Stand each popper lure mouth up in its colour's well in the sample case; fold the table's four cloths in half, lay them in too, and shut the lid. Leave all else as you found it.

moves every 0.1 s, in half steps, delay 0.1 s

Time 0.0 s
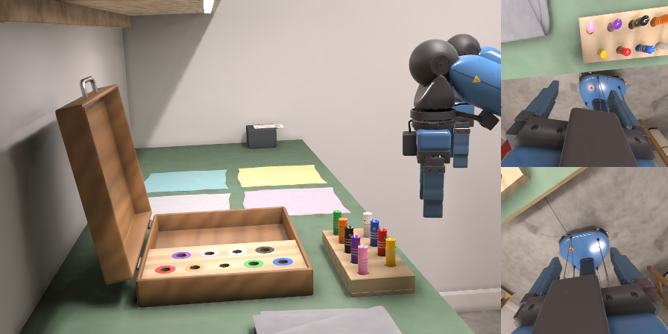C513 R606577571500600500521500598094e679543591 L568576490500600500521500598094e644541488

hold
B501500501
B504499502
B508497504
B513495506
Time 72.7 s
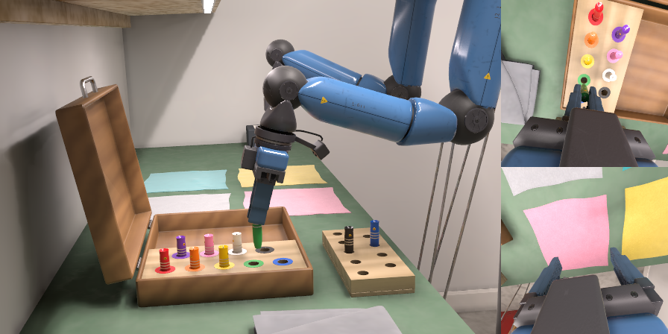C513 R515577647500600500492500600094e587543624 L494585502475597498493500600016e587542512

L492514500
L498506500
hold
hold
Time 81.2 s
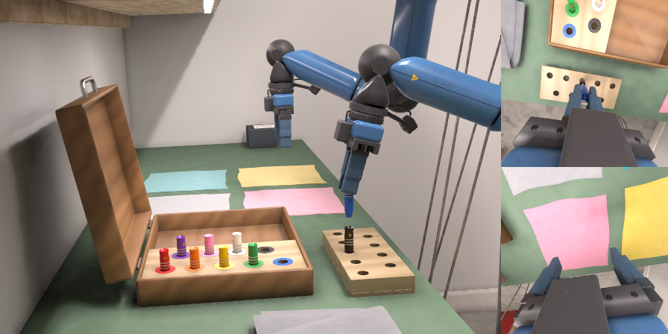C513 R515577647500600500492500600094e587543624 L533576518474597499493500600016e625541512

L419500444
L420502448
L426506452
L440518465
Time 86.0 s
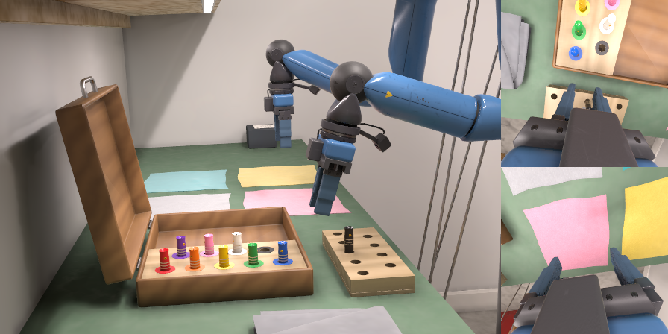C513 R515577647500600500492500600094e587543624 L528583516474597498492500600036e621542513

L555524529
L541532516
L528536507
L516540503
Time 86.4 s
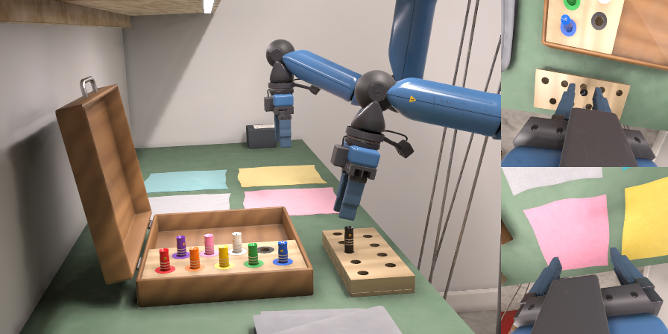C513 R515577646500600500492500600094e587543624 L537590520474597498492500600036e631540510

L506538500
L502534500
L500530500
L500522500
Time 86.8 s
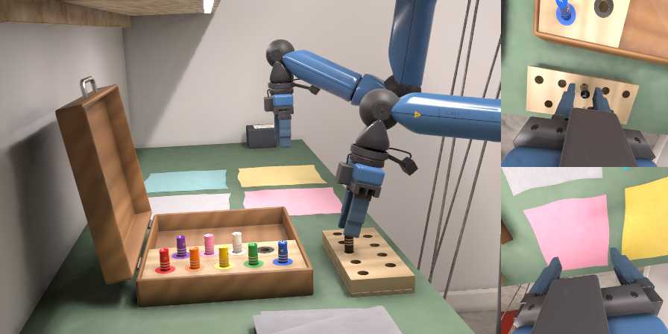C513 R515577647500600500492500600094e587543624 L538598520474597498493500600036e633539510

L500512500
L500504500
hold
L500500500500500500496
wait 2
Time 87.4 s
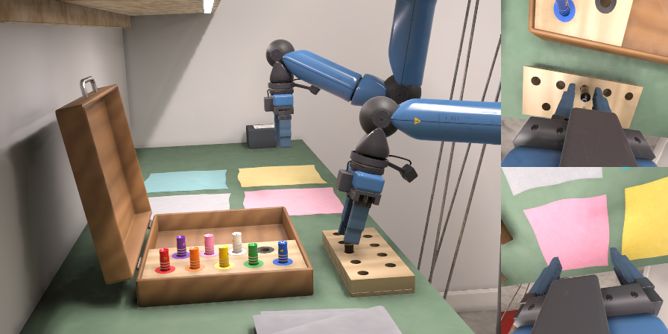C513 R515577647500600500492500600094e587543624 L538599520474597498493500600036e632539510

hold
L500500500500500500496
hold
L500500500500500500496
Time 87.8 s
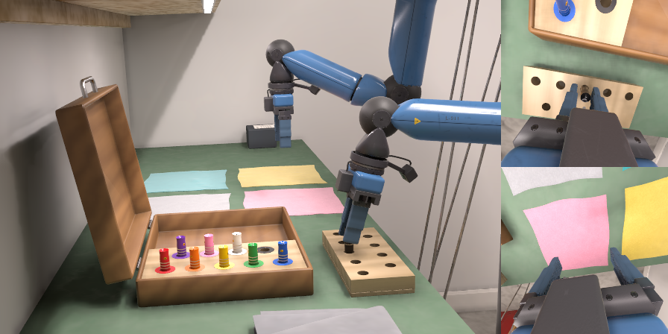C513 R515577647500600500492500600094e587543624 L538599520474597498493500600027e632539510

hold
L500498500500500500496
hold
L500500500500500500496
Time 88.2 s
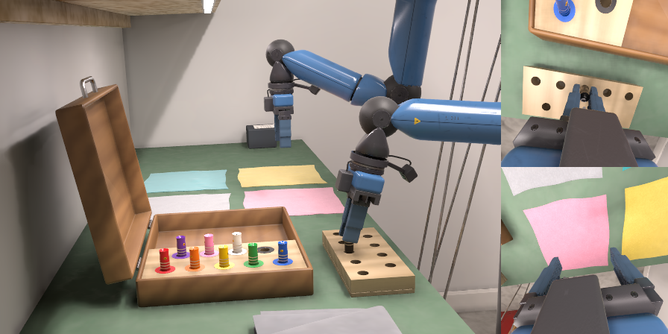C513 R515577647500600500492500600094e587543624 L538599520474597498493500600019e632539510

hold
L500500500500500500496
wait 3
L500492500
L500484500
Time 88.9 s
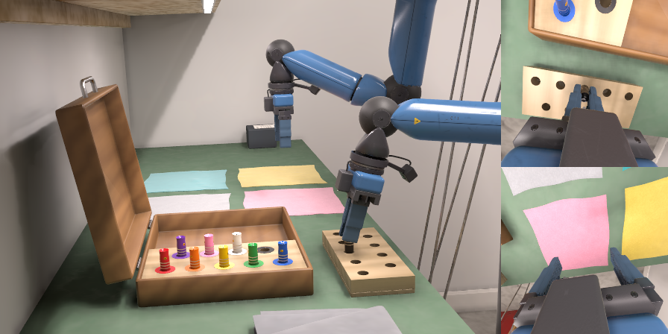C513 R515577647500600500492500600094e587543624 L538599520474597498493500600016e632539510

L502470500
L500458500
L498448500
L494442500
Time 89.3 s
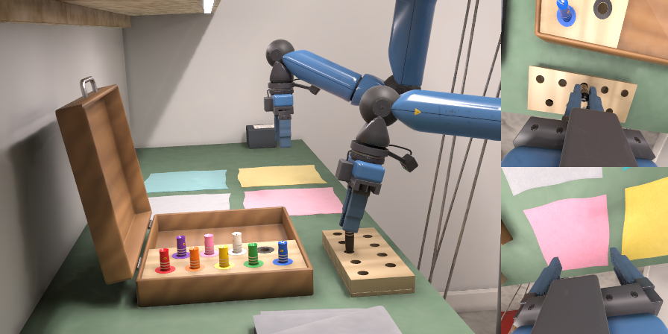C513 R515577647500600500492500600094e587543624 L538592520474597498493500600016e632539510

L486440499
L476442499
L456456498
L436470497
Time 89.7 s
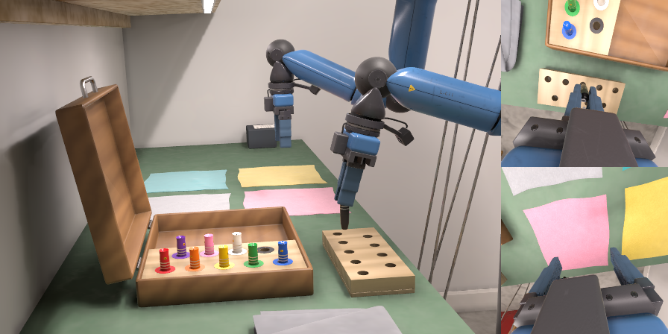C513 R515577647500600500492500600094e587543624 L534579520474597498493500600016e624542511

L418486496
L408496498
L408502498
L414506498
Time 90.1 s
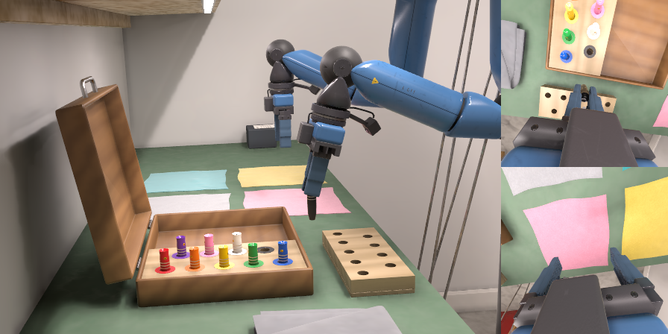C513 R515577647500600500492500600094e587543624 L516576519475597498493500600016e604544514

L432518497
L450528498
L466534498
L476536497
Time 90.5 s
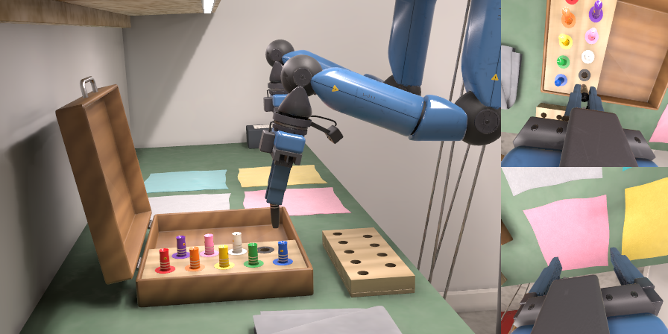C513 R515577647500600500492500600094e587543624 L501581519475597498492500600016e593543514

L484528497
L490516500
hold
L500502500
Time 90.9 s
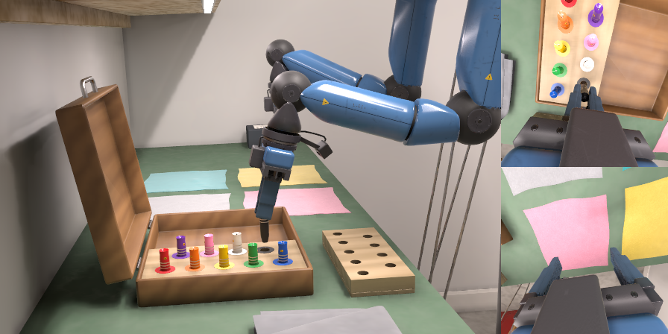C513 R515577647500600500492500600094e587543624 L498587519474597498493500600016e592543514

hold
hold
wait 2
L500502500
L500508500
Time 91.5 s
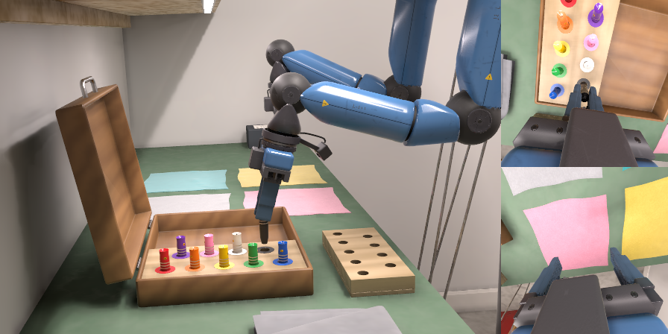C513 R515577647500600500492500600094e587543624 L498587519474597498493500600016e592543514

L500516500
L502522500
L500526500
L500530500
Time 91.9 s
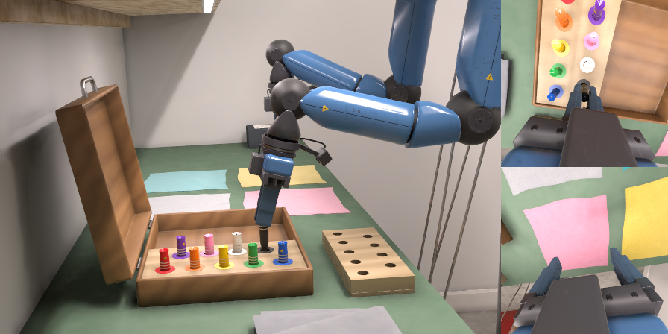C513 R515577647500600500492500600094e587543624 L498591519474597498493500600016e593543514

L500528500
L500526500
L500518500
L500510500
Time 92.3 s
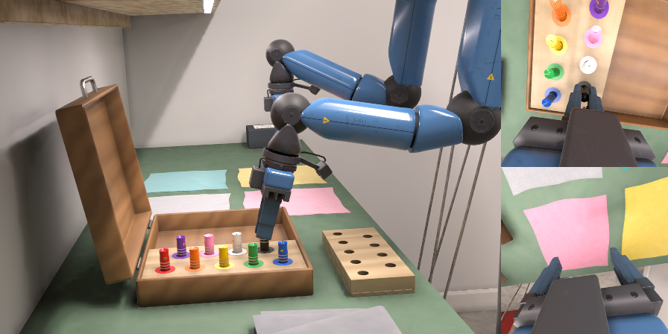C513 R515577647500600500492500600094e587543624 L498597519474597498493500600016e593543514

L500504500
hold
hold
L500500500500500500520
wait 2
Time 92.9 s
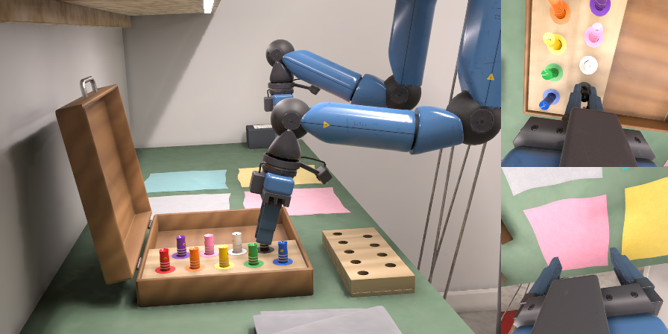C513 R515577647500600500492500600094e587543624 L498598519474597498493500600016e593543514

hold
hold
hold
hold
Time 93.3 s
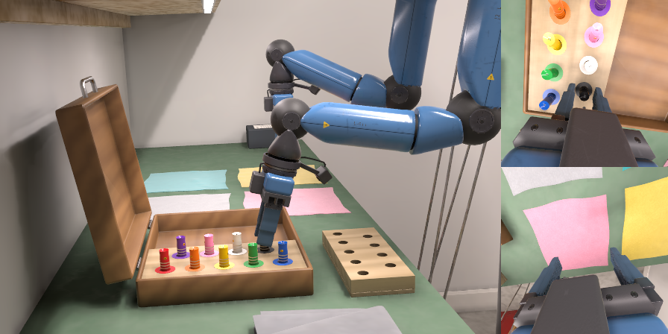C513 R515577647500600500492500600094e587543624 L498598519474597498493500600036e593543514

hold
R498500498500498500500 L502492500
R494500498500492500500 L502484500
R488500495500484500500 L500472500
R484500491500478500496 L500460500
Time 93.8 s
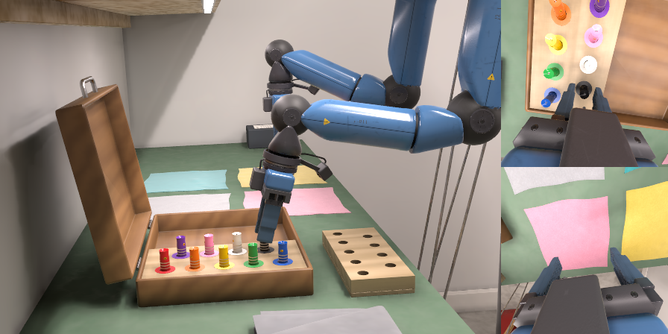C513 R513577646500600500486500599094e586543624 L498595519474597498493500600036e593543514

R481500489500474500500 L500456504
R479502489500472500494 L500460508500498500500
R479504489500472500500 L499470516502486498500
R479502489500470500494 L499482524504472498503
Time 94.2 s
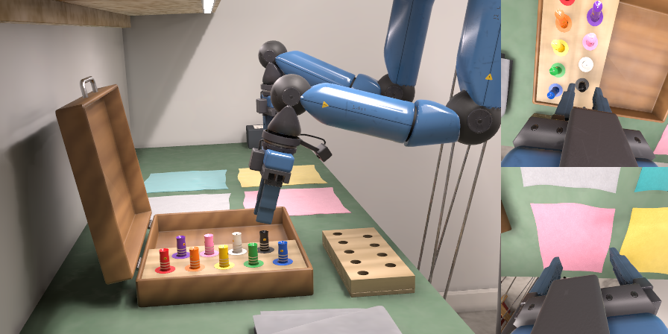C513 R509577644500600500466500594088e583543625 L498586521475597498488499599036e592543515

R479502489500470500500 L499492530504468498500
R479502489500470500500 L500496534504468498504
R479502489500470500500 L500498536504466498500
R479502489500470500496 L500498536506466498500
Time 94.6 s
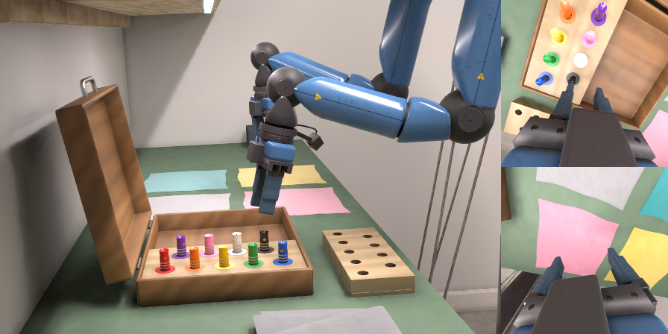C513 R504578641500600500445500583086e579542625 L498585528477597494463497593040e589543516

R479502489500470500500 L500498536506466496500
R477502489500470500500 L498498534504466496500
R479502489500470500500 L498498534504468498500
R479504489498472500495 L500498536506468498504
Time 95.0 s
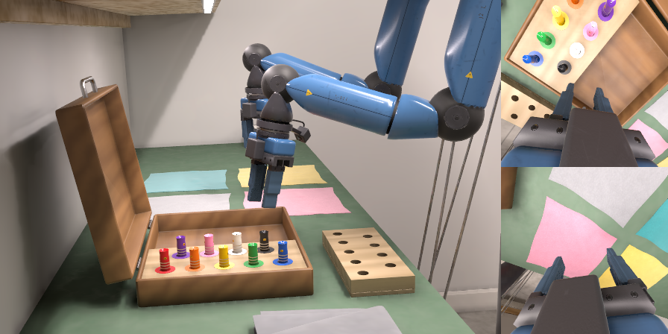C513 R499579639501600501427500568082e574541625 L498585535481598492441495580040e585542519

R479502489498472502500 L500498536506466498500
R479502489500470502500 L500498536504466498505
R479502489500470500500 L500498536504468498500
R479502489500470500496 L500498536506468498500
